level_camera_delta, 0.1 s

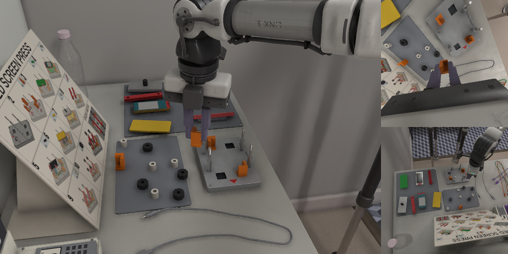R 12 390 546, -1 100 -1, 97 1 -25, 18. Base. Camera 1268, 0 57 82, 100 0 0

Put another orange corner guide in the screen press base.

R539504500501466499492 B500500500
